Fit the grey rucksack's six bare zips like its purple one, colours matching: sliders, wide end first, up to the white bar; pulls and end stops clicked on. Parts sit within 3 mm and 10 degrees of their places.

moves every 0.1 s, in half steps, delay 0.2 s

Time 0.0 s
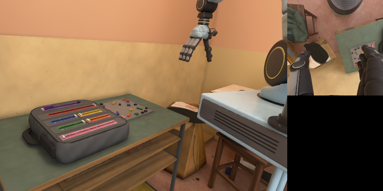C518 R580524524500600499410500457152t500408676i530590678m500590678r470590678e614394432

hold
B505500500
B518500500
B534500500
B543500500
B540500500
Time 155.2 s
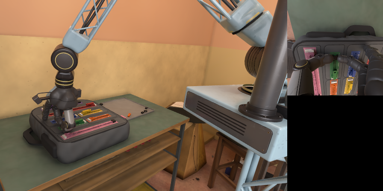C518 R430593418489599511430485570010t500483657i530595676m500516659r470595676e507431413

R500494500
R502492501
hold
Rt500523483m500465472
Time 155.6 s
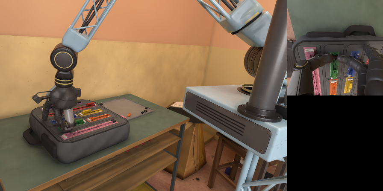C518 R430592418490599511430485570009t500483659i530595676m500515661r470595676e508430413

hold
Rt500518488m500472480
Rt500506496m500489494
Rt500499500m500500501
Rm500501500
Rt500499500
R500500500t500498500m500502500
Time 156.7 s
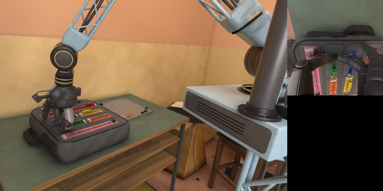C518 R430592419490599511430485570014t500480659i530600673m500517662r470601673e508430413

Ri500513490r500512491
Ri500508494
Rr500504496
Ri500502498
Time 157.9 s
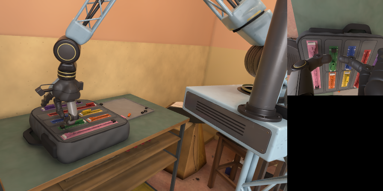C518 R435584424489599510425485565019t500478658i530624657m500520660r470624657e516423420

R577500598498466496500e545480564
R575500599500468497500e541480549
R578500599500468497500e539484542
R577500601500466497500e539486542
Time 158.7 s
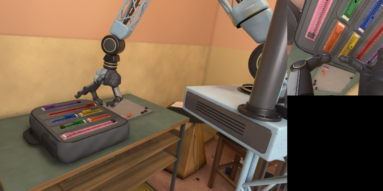C518 R465582462489599503404488525020t500477658i530624657m500521660r470624657e532415441

R575500599500466497500e533498540
R575498597501468496500e540502550
R575500597501468496500e550504563
R575500599501466498500e557508571
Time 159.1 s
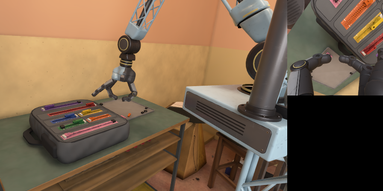C518 R482582485490600500400490498020t500477658i530624657m500521660r470624657e542415453

R578502602501464498500
R578508602502466497500
R576520598501466496500
R571538591501470496500
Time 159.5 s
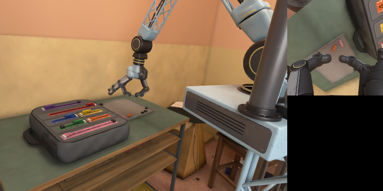C518 R498582506492600498404492474020t500477658i530624657m500521660r470624657e554417468

R560556580501474498500
R545578559501480498500
R529586537501486498500
R514576518
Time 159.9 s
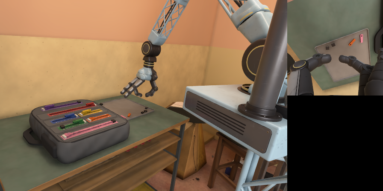C518 R512591524494600497411493454020t500477658i530624657m500521660r470624657e561427483

R505552506
R502524501
R500508500502500501500
hold
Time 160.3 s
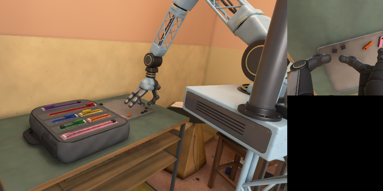C518 R515605527495600496413494450020t500477658i530624657m500521660r470624657e559435490

hold
hold
hold
hold
R498514499
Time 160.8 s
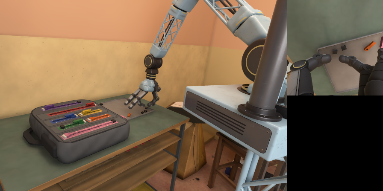C518 R515606527495600497414494450020t500477658i530624657m500521660r470624657e559435490

R497530498
R497538498
R498530499
R500516500
hold
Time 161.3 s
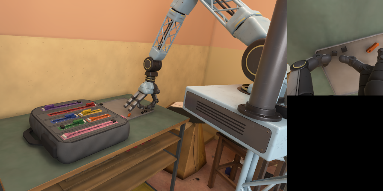C518 R515611527495600497413494450020t500477658i530624657m500521660r470624657e557439492

hold
Rt500502500m500498500
Rt500506500m500495500
Rm500495500
Rm500495500
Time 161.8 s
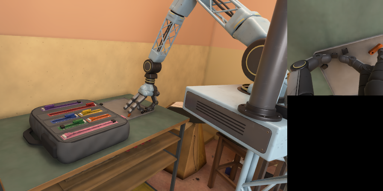C518 R515613527495600497414494450017t500479658i530624657m500519660r470624657e556440492

Rt500503500m500495500
Rt500498500m500499500
Rt500500499i500497503m500497498r500497503
Ri500494505m500497497r500493506
Rt500503499i500493506m500496498r500493506
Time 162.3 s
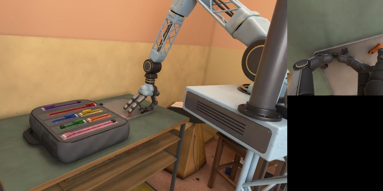C518 R514612527495600497414494450010t500482658i530624657m500515661r470624657e557440492

Ri500492506r500494505
Ri500492506r500494504
Ri500492506
Rt500502499i500493505r500496503
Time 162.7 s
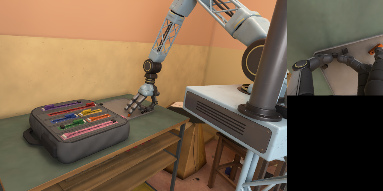C518 R515613527495600497414494450010t500482658i530618663m500515660r470618663e557440492

Ri500493505r500494504
R500496500
R500484500r500497502
R500464500r500498501
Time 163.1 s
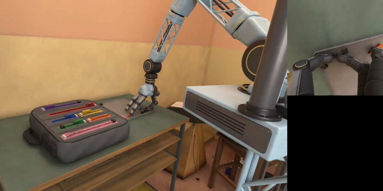C518 R515612527494600497414493450010t500482658i530609669m500515660r470610668e557440492

R501444498
R500422497
R498400496500502500500r500498501
R488392483500510500500e518426436
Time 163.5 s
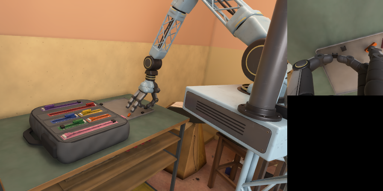C518 R515604527494600497414494450010t500482658i530606671m500515660r470607670e560432488

R473398460499522502500e504428425
R455424433497534500500
R445458413496544502500
R437486405498550503500
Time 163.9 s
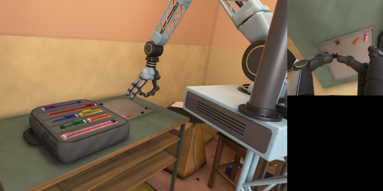C518 R511583521493600498409493459010t500482658i530606671m500515660r470605671e562417473

R436498402499552504500
R437498405500550503500
R442500408499546502500
R442500414498544503500
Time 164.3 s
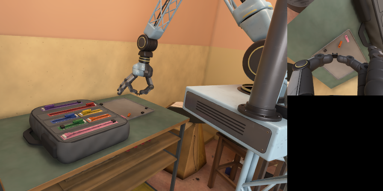C518 R499580504491600500401491490010t500482658i530606671m500515660r470605671e554413462

R445500416499544504500e459492439
R447498417500542503500e467494445
R446500419500542503500e470496450
R446500419500542503500e470500450
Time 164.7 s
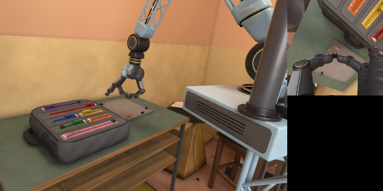C518 R486580484489599503404489527010t500482658i530606671m500515660r470605671e541411445

R446500419500542503500e467500447
R445506416500542503500e461504443
R447514417500542503500e456510442
R461526438500530503500e458518456
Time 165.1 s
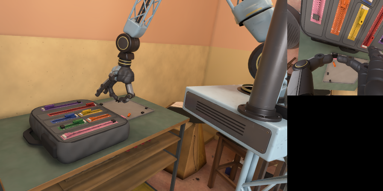C518 R475580468490599507417487554010t500482658i530606671m500515660r470605671e534411434

R480534467502518501500e462522477
R494528491e475518494
R498514499e490508500
Re499500502
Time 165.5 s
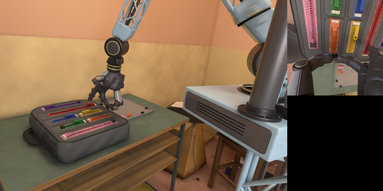C518 R468585457491599510429486569010t500482658i530606671m500515660r470605671e526415428

hold
hold
hold
hold
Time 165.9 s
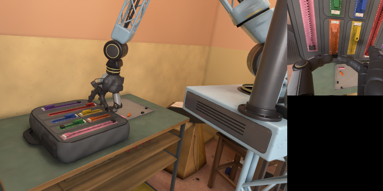C518 R468586457490599510429486569010t500482658i530606671m500515660r470605671e526415428

R500516500498498499500
R500532500498494499500
R500534500
R500524500
R500512500
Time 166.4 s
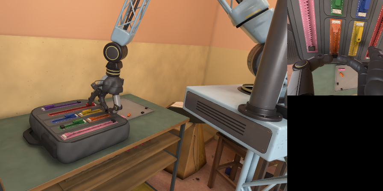C518 R468591457491599509427487567010t500482658i530606671m500515660r470605671e523419430

hold
hold
R500508500t500507497i500502498m500488495r500502499
R499512502t500514492i500501499m500477487
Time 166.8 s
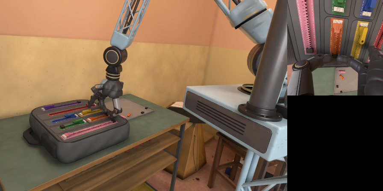C518 R468592457490599509427487567010t500482657i530606671m500515660r470606671e522419430

R499520502t500521486i500498501m500467476r500498501
R499528502i500493504m500466476r500494503
R499528502t500521487i500492504m500466475r500493504
Rt500521488i500493503r500493504
Ri500494503r500494503
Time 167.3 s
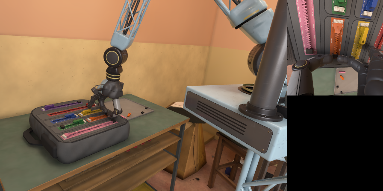C518 R468593456490599509427486567010t500482656i530601673m500516659r470602673e521420430

hold
R499524502
R499516502r500498501
R499508502
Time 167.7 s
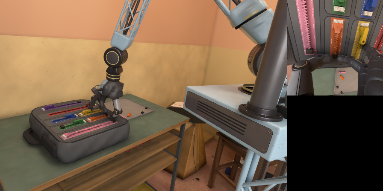C518 R468593456490599509427486567010t500482655i530596676m500516659r470596676e522420430

R499498502
R499492502
R499492502
hold
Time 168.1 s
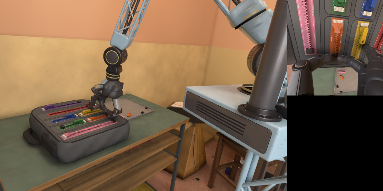C518 R468592457491599509427487567009t500482657i530595676m500515661r470595676e522419430

Rt500522485i500499500m500466473
hold
Rt500517489m500473481
Rt500506496i500501500m500490494
Rt500499500m500501500
hold
Rt500499500m500502500
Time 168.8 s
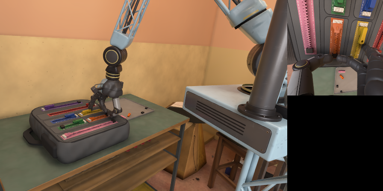C518 R468592457491599509427487567009t500482658i530595676m500514662r470595676e522419430

Rt500499500m500502500
Rt500497500m500504500
Rt500496500m500504500
Rt500498499i500513493m500503499r500513493
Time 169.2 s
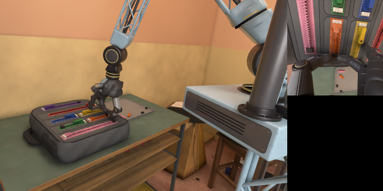C518 R467591457490599509427487567012t500481658i530595676m500516661r470595676e523419430

Ri500517491r500517491
Rt500501500i500520487m500500499r500520487
Rt500501500i500514490r500516489
Ri500511491r500513490
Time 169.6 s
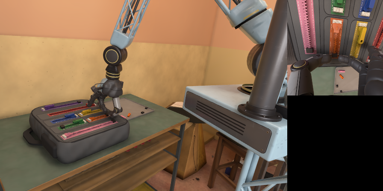C518 R468591457490599509427487567017t500478658i530611668m500519660r470611668e523419430

Ri500508493
Ri500506495r500504496
R502496501
R503480502500498500500
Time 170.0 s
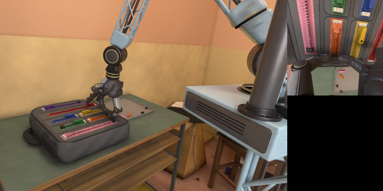C518 R468591457490599509427487567017t500479658i530623658m500519660r470623658e523419430

R507462510500492500500t500498500m500502500r500501499
R523456532500476500500e548470526
R538462556500458500500e557472548
R548474569500448500500e559480562
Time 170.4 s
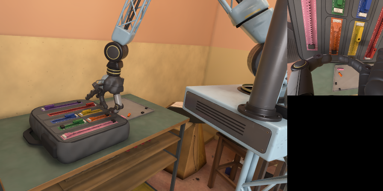C518 R468586458490599509424487564018t500478658i530625657m500520660r470624657e526416430

R550488570500448500500e554490568
R547498571500448500500e548500569
R545500569500448500500e545502567
R547500571500448500500e545504564
